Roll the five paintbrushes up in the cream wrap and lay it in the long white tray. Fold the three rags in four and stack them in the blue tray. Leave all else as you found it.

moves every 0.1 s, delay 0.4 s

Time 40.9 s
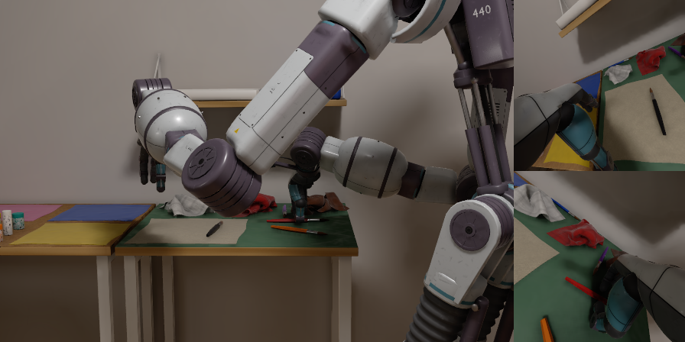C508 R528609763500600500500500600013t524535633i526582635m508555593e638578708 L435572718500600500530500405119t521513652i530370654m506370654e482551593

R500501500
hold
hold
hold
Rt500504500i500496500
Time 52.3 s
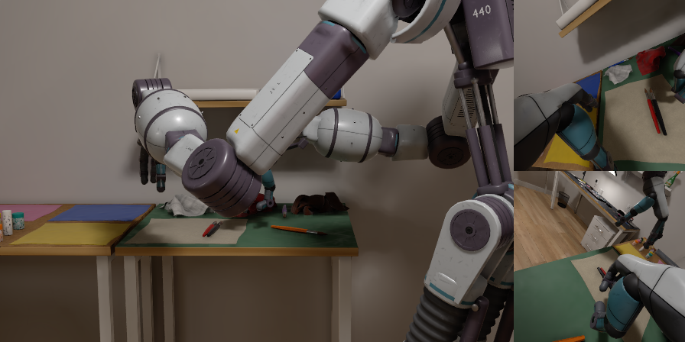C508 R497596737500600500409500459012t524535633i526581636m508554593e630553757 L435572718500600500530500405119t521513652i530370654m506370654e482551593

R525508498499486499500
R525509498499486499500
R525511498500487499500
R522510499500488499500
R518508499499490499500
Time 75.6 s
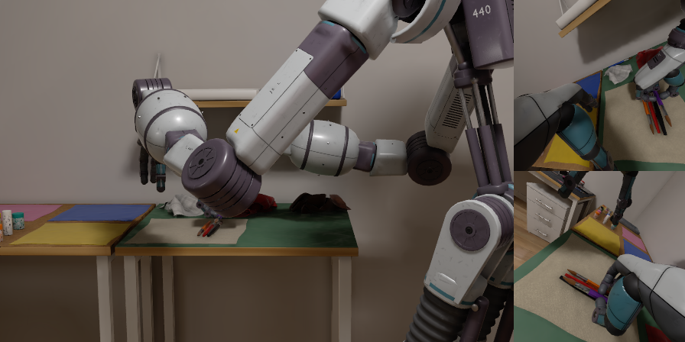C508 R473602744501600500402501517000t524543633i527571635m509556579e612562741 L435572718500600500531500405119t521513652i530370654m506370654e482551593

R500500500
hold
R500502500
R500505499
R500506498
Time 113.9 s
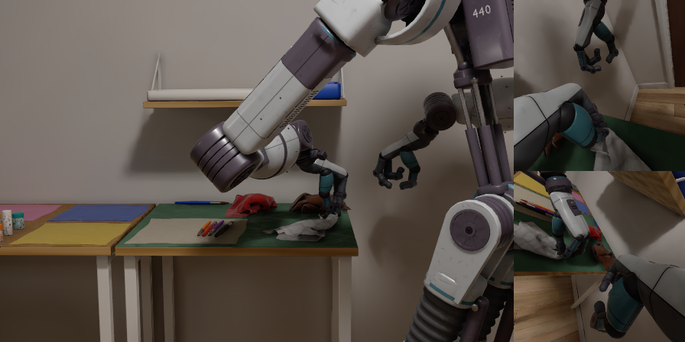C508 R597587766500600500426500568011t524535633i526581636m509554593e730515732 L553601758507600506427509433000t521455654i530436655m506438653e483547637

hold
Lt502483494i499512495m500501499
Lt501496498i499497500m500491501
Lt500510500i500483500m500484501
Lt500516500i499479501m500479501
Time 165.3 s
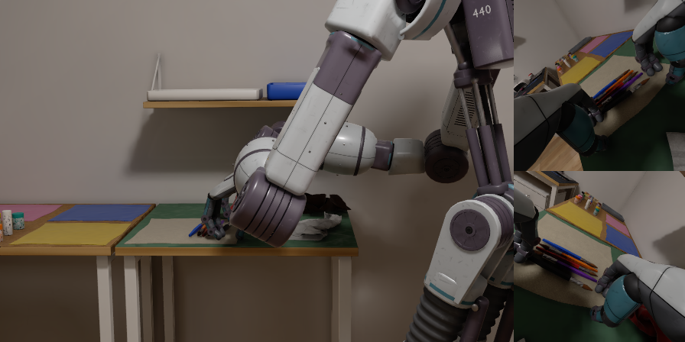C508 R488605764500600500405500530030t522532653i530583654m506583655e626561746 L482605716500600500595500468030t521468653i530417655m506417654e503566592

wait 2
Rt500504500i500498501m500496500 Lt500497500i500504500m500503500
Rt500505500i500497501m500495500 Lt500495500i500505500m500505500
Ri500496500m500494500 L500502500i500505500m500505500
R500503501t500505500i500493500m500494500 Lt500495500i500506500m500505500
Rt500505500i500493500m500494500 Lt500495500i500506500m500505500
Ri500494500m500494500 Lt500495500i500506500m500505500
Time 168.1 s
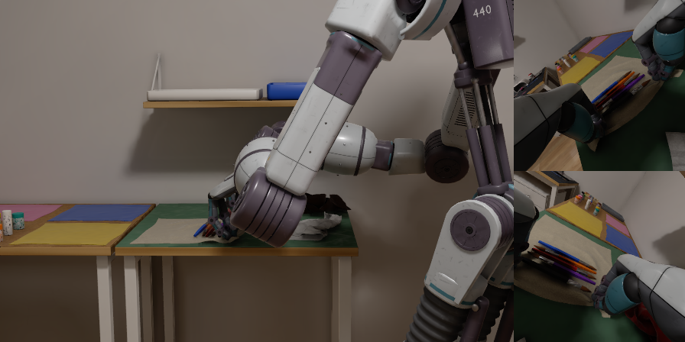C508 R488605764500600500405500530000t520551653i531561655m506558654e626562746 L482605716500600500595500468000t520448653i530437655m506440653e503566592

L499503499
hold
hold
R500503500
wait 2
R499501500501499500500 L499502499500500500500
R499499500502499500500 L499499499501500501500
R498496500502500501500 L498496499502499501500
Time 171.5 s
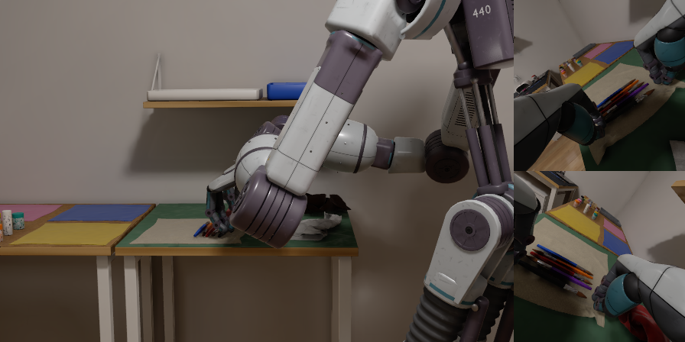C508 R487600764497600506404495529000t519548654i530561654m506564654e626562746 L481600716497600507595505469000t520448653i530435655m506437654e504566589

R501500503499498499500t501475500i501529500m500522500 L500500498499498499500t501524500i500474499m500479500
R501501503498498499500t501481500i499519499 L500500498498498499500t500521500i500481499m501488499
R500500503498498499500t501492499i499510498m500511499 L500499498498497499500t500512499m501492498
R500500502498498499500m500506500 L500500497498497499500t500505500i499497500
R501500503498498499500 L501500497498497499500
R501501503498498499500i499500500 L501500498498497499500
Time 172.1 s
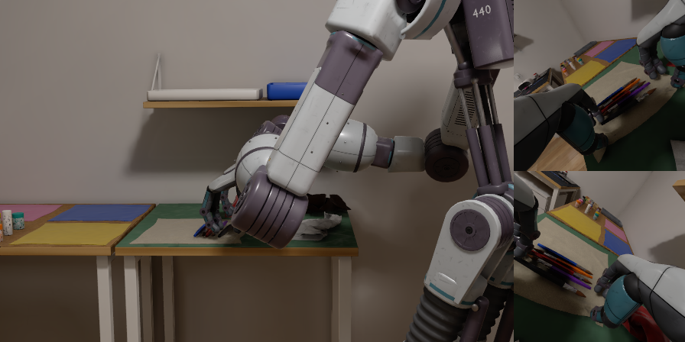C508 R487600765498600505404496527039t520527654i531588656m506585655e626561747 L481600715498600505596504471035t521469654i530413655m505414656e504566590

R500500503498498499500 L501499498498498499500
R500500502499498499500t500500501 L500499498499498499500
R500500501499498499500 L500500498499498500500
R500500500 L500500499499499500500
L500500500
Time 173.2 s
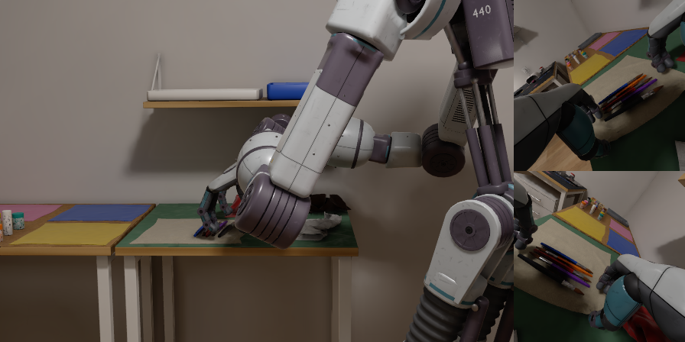C508 R487600766500600500402500521050t521523654i529593655m506593655e625558750 L481600713500600500598500479050t521477653i529407655m506407654e506567593

R495502498500499501500t500502500i500499500m500499500 L493501495500499500500t500498500i500502500e495497495
R495503498500498501500t500506499i500496499m500498500 L493502495500499500500t500501500m500502500
R496503499t500500499i500499500m500499500 L494503496500499500500
R497502500500499500500t500499500 L496504498500498500500
R499504500499499500500 L497504498
R499505500 L499505499
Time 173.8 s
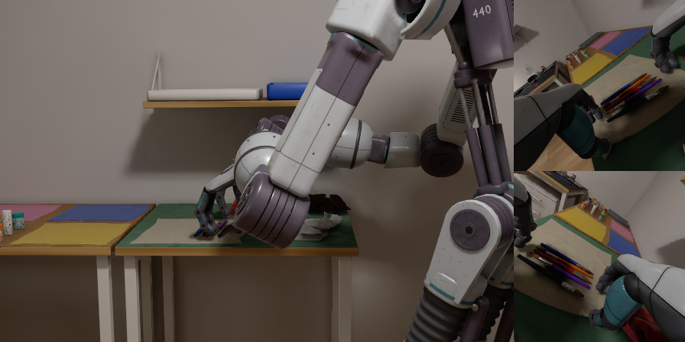C508 R486601766500600501402500520045t521526653i529591655m506591654e624558750 L479600711500600500598500480045t521474653i529409655m506408654e504566592

R500505500500500500500 L500506499
R500504500 L500505500
R500503500 L500504500
hold
hold
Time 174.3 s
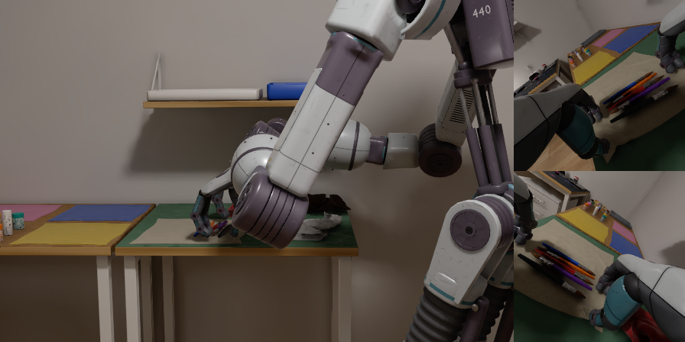C508 R484603766500600500402500518044t521526653i529590655m506590654e623558750 L477602710500600500598500482044t521474653i529409655m506409654e504566590

hold
hold
R500502500 L500501500
R500503500 L500503500
R500503500 L500504500
R500503500 L500503500
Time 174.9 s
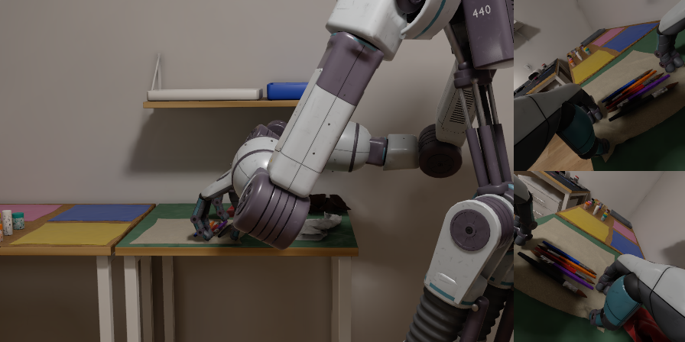C508 R484604766500600500402500518044t521526653i529590655m506590654e623558750 L477604710500600500598500482044t521474653i529409655m506409654e505567590

R500504500 L500503500
L500504500
hold
Ri501500500
L500503500i501501500
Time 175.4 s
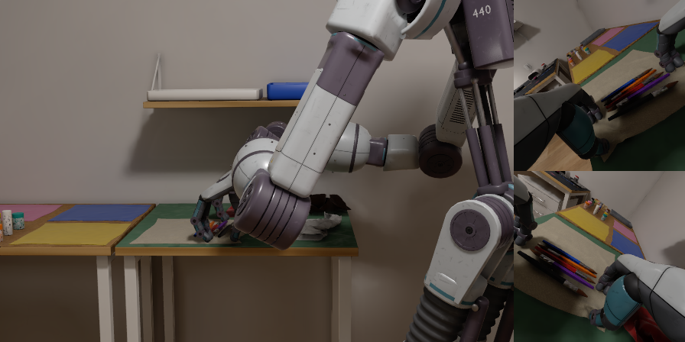C508 R484605766500600500402500518044t521526653i529590655m506590654e623559749 L477605710500600500598500482044t521474653i529409655m506409654e505567590

Rt501499500i501501500
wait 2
Rt500503500i500497500m500497500 Lt500497500i500504500m500503500
Rt500504500i500496500m500495500 Lt500495500i500506500m500505500
hold
R500503501t501505500i500496500m500495500 L499502500t500495500i500506500m500505500
R500503501i500496500m500495500 Lt500495500i500506500m500505500
Rt501504500i500496500m500495500 L499503501i500506500m500505500
Rt500504500i500496500m500495500 Lt500495500i500507500m500505500
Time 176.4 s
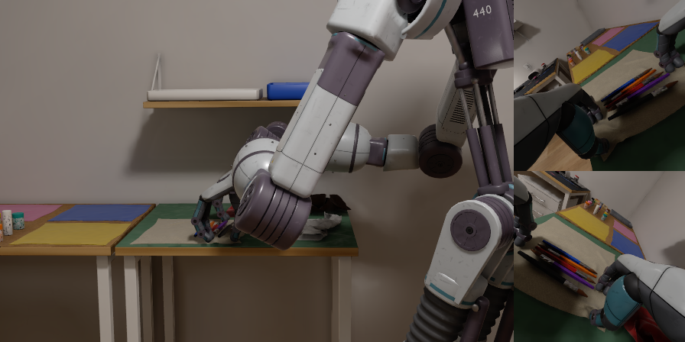C508 R484605766500600500402500518041t521526653i530588654m506588654e623559749 L477605710500600500598500482040t521473653i530412655m506412654e506567590

Rt500505500i500496500m500495500 L500503500t501495500i500507500m500505500
Rt500505500i500496500m500495500 Lt501495500i500507500m500505500
Rt500505500i500495500m500495500 Lt500495500i500507499m500505500
R500504500t500506500i500495500m500495500 Lt500495500i500507499m500505500
Ri500495500m500495500 Lt500494500i500507500m500505500
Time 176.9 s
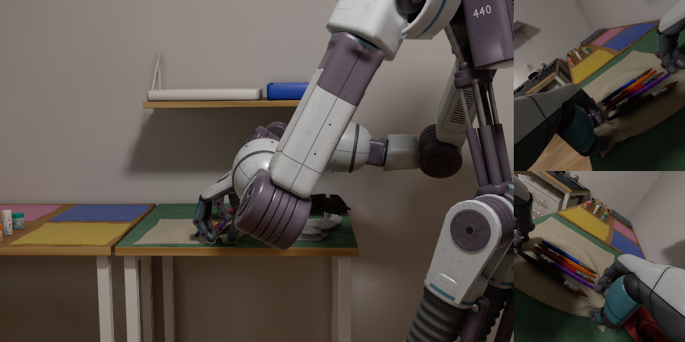C508 R484605766500600500402500518031t521530653i530583654m506580654e623559749 L477605710500600500598500482027t521467653i530420655m506419654e505567590

Rt500506500i500495500m500495500 Lt500494500i500505500m500505500
R499504501t501507500i500495500m500495500 Lt500493500i500505500m500505500
Rt501508500i500495500m500495500 Lt500493499i500507499m500505500
Rt501508499i500495500m500495500 Lt500492499m500505500
Rt500509499i500494500m500495500 Lt500493499i500505499m500505500
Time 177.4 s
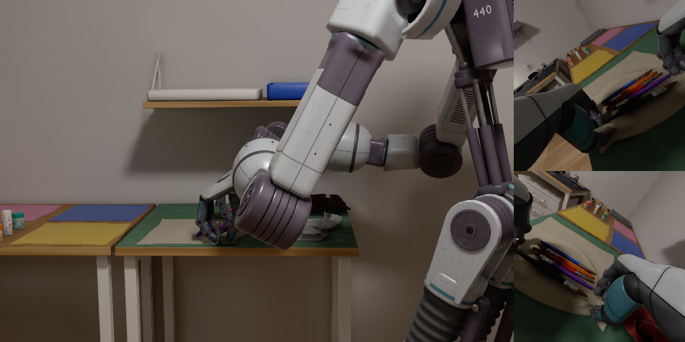C508 R484605766500600500402500518020t521535654i530577655m506573655e623559749 L477605710500600500598500482012t521462654i530431655m506427655e506567590

Rt500508499i500494500m500495500 Lt500493500m500505500
R500503500t500506500i500494500m500495500 Lt500498499m500505499
Rt500505500i500493500 Lt501490497i499506498m500502499
R501504501t500506500i500494499 Lt502483495i499511496m500505498
Rt500507499 Lt503477492i499514494m500506497
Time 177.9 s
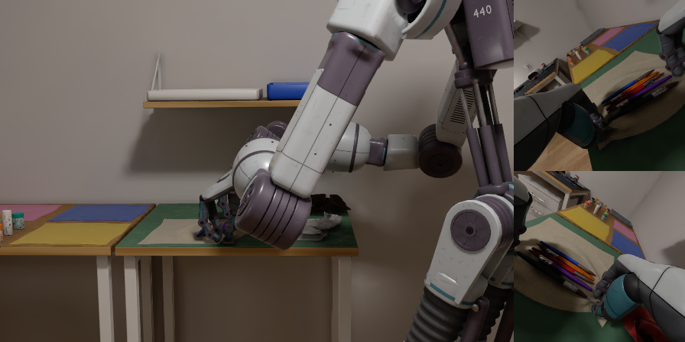C508 R484605766500600500402500518005t521542654i530569655m506565655e623558750 L477605710500600500598500482000t521455654i530437655m506434655e506567590

Rt500507498i499494498m500497499
Rt501514495i499489496m500495497
Rt502520493i498485494m500493496
Rt502522492i499484494
hold
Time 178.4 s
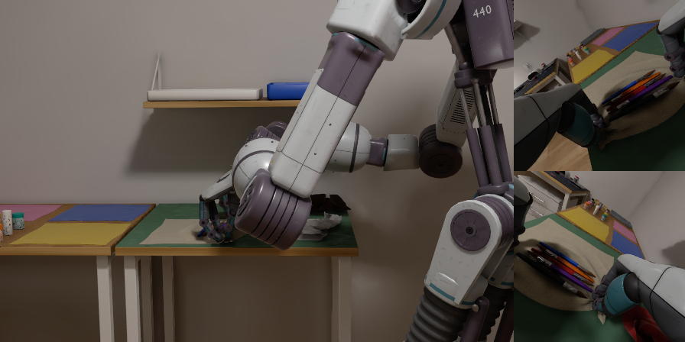C508 R484604766499600500402499518000t521547654i531564656m506562655e623559749 L477605710500600500598500482000t521454654i530437655m506438654e506567590

hold
L499504500
hold
hold
R499505500 L499503500
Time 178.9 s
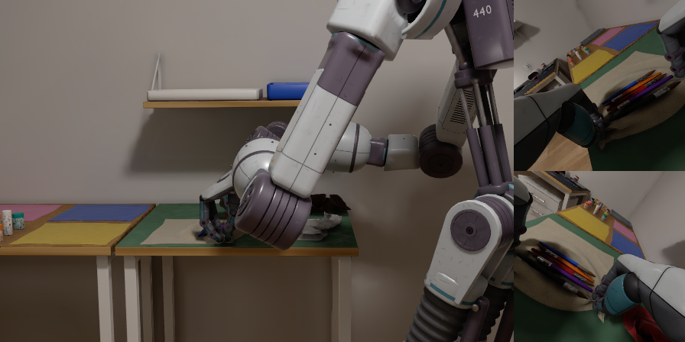C508 R484605766500600500402500518000t521548654i531563655m505559654e623559749 L477605710500600500598500482000t521454654i531437655m506439654e506567590

hold
R500504501 L499504500
hold
hold
hold
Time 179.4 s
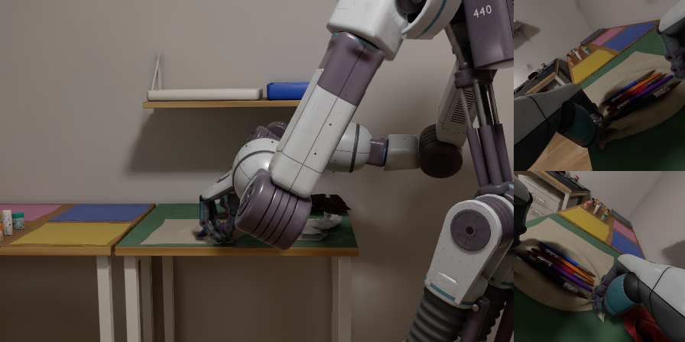C508 R484605766500600500402500518000t521548654i532563655m505559654e623559749 L477605710500600500598500482000t521454654i531437655m506439654e506567590

hold
L499503500
hold
hold
hold
L499504500
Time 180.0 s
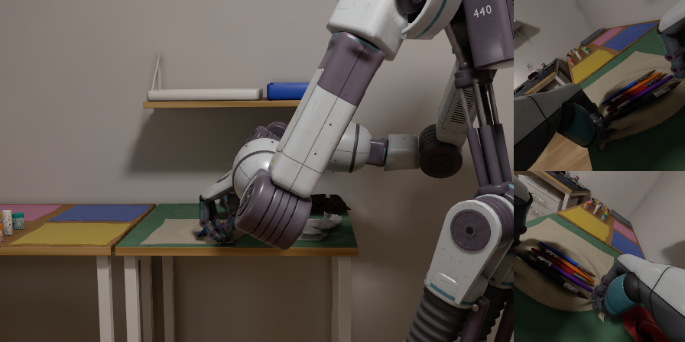C508 R484605766500600500402500518000t521548654i532563655m505559654e623559749 L477605710500600500598500482000t521454654i531437655m506439654e506567590

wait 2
R499503501 L499502500
R499501501501500500500 L499501500501500500500
R499499501502500501500 L499498500
R499496500502500501500 L499495499502500501500
R499493500502500501500 L498493499
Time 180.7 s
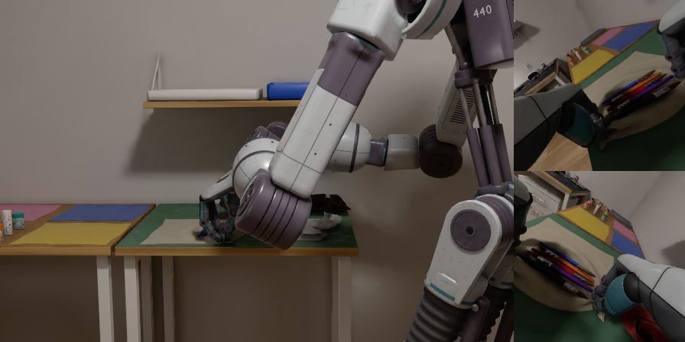C508 R484605766500600500402500518000t521548654i532563655m505559654e623559749 L477605710500600500598500482000t521454654i531437655m506439654e506567590

R498493500502500501500 L498493499502499501500
R498494500502500501500 L498494499502499501500
R497495500502500500500 L498495499502500501500
R497494500502500500500 L497494500
R497494500502500500500 L497494500501500500500
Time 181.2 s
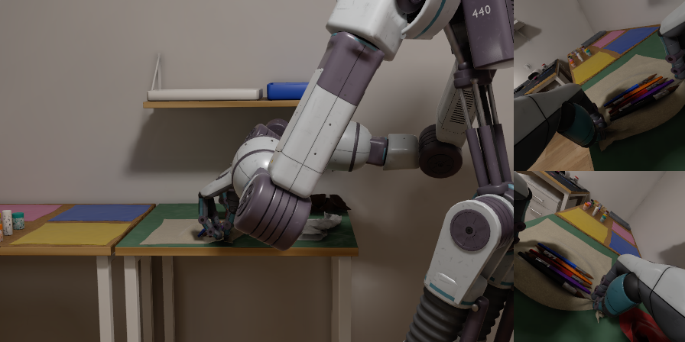C508 R484602766498600503402498518000t521549654i532563655m505559653e623559750 L476603710499600503598501482000t521454654i531437655m506439654e505567589

R497495500502500499500 L497494499502500500500
R497495500 L497495499502500499500
R496495500501500499500 L496495499
R496495500501500499500 L496495500501500499500
R495495500502500499500 L496495500502500499500
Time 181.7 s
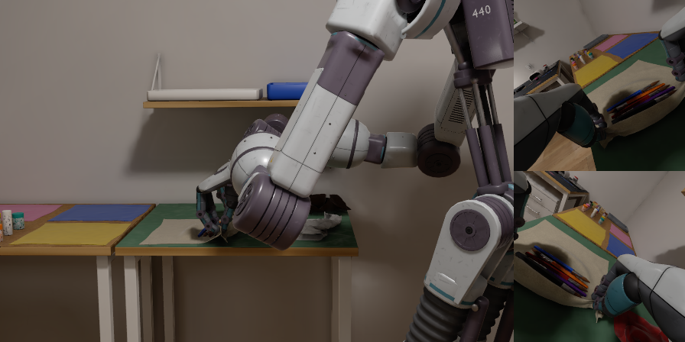C508 R482599767498600507402497518000t521549654i532563655m505559653e622558750 L475599710498600506598503483000t521454654i531437655m506439654e505566588

R495495500502500499500 L495495500502500499500
R494495500t502520493 L495495499
R494496500501500499500 L495495499501500499500e494496497
R494496500502500499500 L495496500502500499500
R494495500502500499500 L494495500502500499500
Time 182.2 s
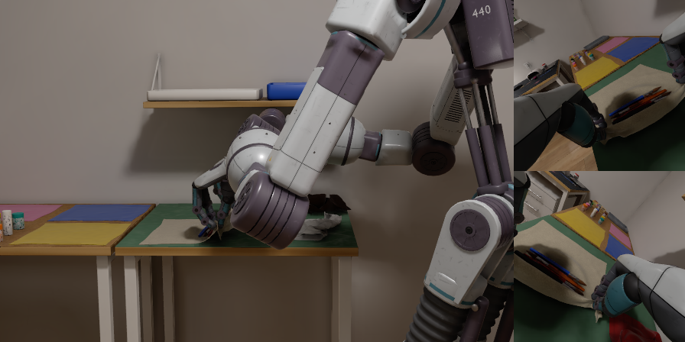C508 R480596767500600510402498518000t521549654i532563655m505559653e619557751 L472596710500600509598502483000t521454654i531437655m506439654e504566586

R494496500 L494496499
R494496501501500499500 L494496500501500499500
R495498500 L495497500
R497498500501500500500 L497498500501501499500
R499499500
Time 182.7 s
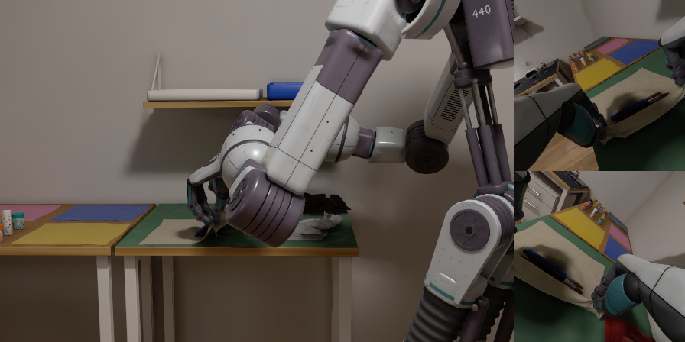C508 R476593767502599512402499518000t520550653i532563655m506557653e614556751 L470593710502599512598500483000t521454654i531437655m506439654e502564585

hold
hold
hold
hold
R499501500500500499500 L499500500
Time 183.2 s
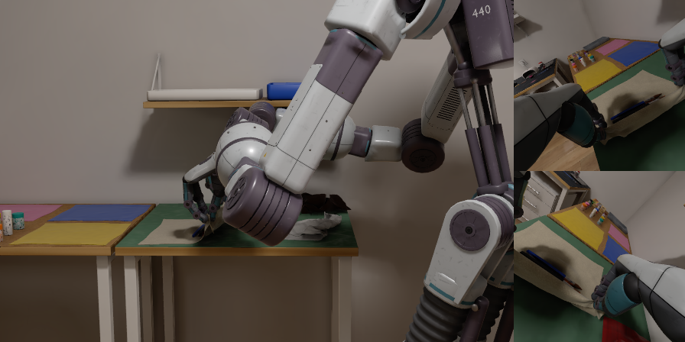C508 R475592767502599514402500518000t520550653i532563655m506557653e612555751 L468592710503599513598499482000t521454654i531437655m506439654e501563585

R498501500500501498500 L498500500500500499500
R497500500500501497500 L496501500500500498500
R495501500500501496500 L495502500500500496500
R493502500499501494500 L493502500500501494500
R492503500499501493500 L493502500499501494500
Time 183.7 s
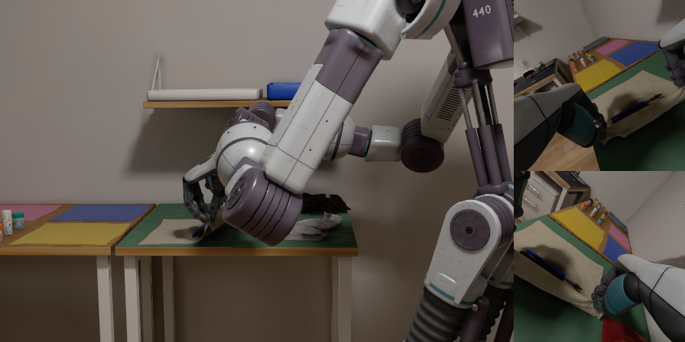C508 R474592767503599514402501518000t520550653i532563655m506557653e611555751 L468592710503599513598499482000t521454654i531437655m506439654e501563585

R492502500500501493500 L492502500499501494500
R493503500500501493500 L493503501500501493500
R493502500499501494500 L493503501500501493500
R493503501499501494500 L493503500500501494500
R493503500500501494500 L494503500500501494500
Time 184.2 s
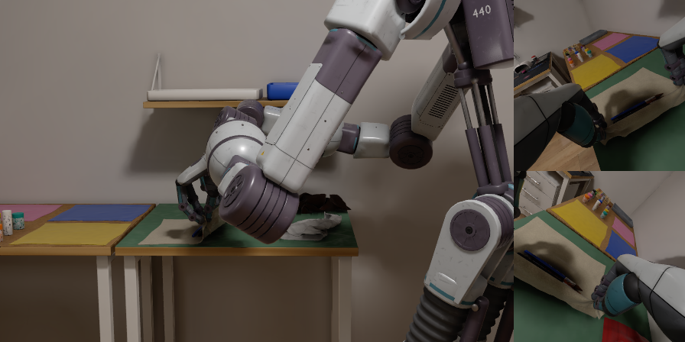C508 R472593767513598513402510520000t520550653i532563655m506557653e604552751 L465593710512599512598490481000t521454654i531437655m506439654e499562586

R494503500500501494500 L494504500499501494500
R495504501499501494500 L494504501499501494500
R494505501499501494500 L494504501499501494500
R495505501499501494500 L495504501499500495500
R495506500499501494500 L495505500499500495500
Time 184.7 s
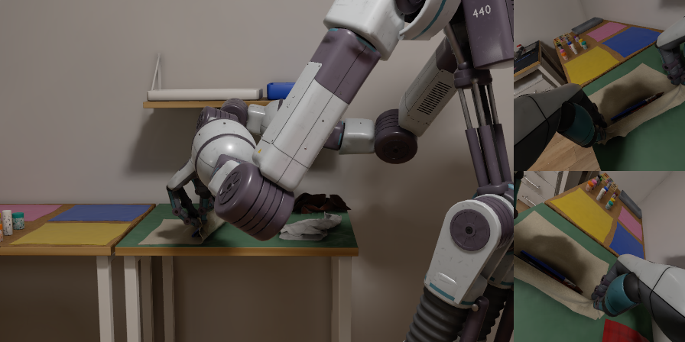C508 R468594768525596511405522521000t520550653i532563655m506557653e593549751 L462595711524596511595478479000t521454654i531437655m506439654e497561587

R495505500499501495500 L495506500499501494500
R496506500499501495500 L495507500499501494500
R496505500500500495500 L496506500500501495500
R497505500500500496500 L497505500500501496500
R498504500500501497500 L498503500
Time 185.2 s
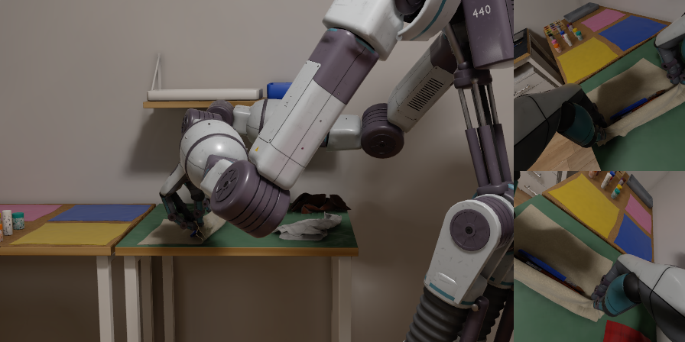C508 R466597768536593508408533522000t520550653i532563655m506557653e584545749 L459597711535593509592468479000t521454654i531437655m506439654e495561590

L498502500499500499500
R500500500500500500500
L500500500500500500500
L501500500
hold
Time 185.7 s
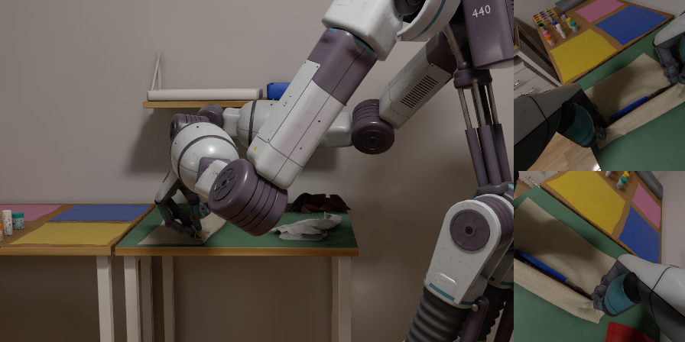C508 R465599768543590507412541523000t520550653i532563655m506557653e577541748 L458600711542591507589461478000t521454654i531437655m506439654e494560592

hold
R499500500
R498501501 L499501500
R496501501 L498502500
R496501500 L498502500
R496502500 L498502500
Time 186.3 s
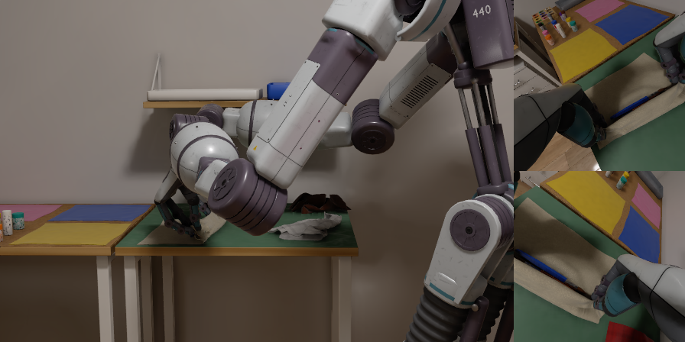C508 R465599768543590507411540523000t520550653i532563655m506557653e577541748 L458600711542590507589460478000t521454654i531437655m506439654e494560593

R496502500 L498502500
R495502500 L498502500
R495502500 L497502500
R495502500 L497502500
R496502500 L498502500
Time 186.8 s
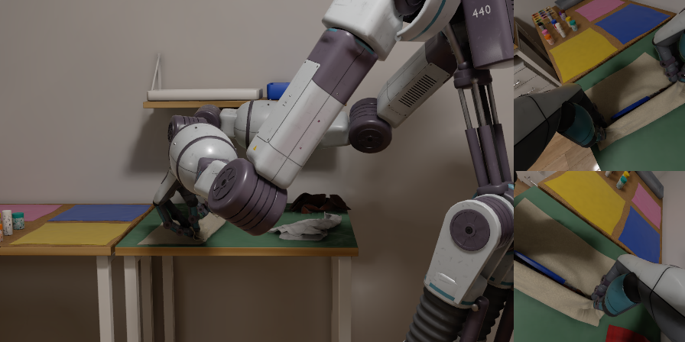C508 R463600768543590507412541523000t520550653i532563655m506557653e575541747 L457601711542590507589460478000t521454654i531437655m506439654e494560593

R497501500 L499501500
R498501500500499501500 L499501500
hold
R500500500500500500500
R500500500
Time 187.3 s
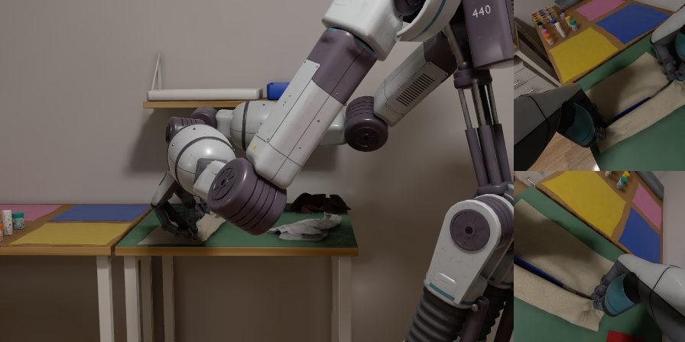C508 R460601768543590507412541523000t520550653i532563655m506557653e573539746 L456602711542590507589460478000t521454654i531437655m506439654e494560593

hold
hold
Rt502510496i498494498m500504500
Rt501495499i499507500m500511501
Rt501487500i499514499m500520501
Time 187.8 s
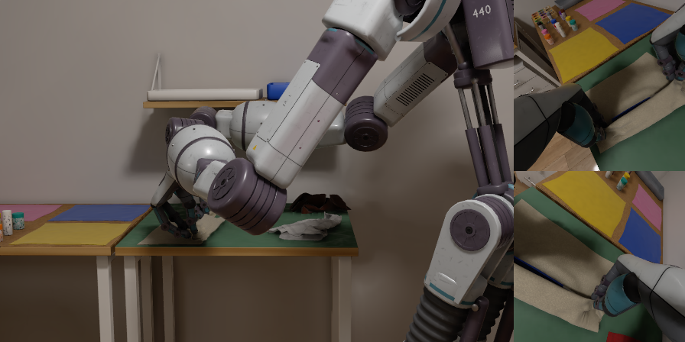C508 R460601768542590507411540522000t520550653i532563655m506557653e572539746 L455602711542590507589460478000t521454654i531437655m506439654e494560593

Rt502483501i498517500m500516502
Rt501486501i499517500m500514501
Rt500494500i499508500
Rt500499500i500502500
Ri500499500
hold
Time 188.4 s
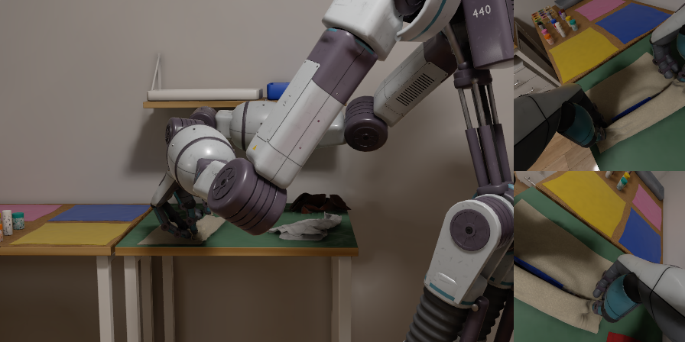C508 R460601768542590507411540522014t521540653i531574654m505574654e573539746 L455602711542590507589460478000t521454654i531437655m506439654e494560593

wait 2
R499499500500500501500
R498497500501500502500
R497495500501500504500
R497494500502501505500
R497494500502501506500
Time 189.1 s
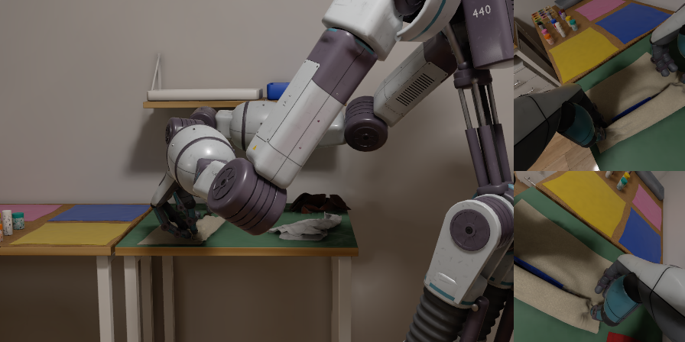C508 R460601768542590507411540522027t521534653i530582655m505581654e573539746 L455602711542590507589460478000t521454654i531437655m506439654e494560593

R496494499502500506500
R496493499503500506500
R496493499503501506500
R497494499502501507500
R497494498502501507500
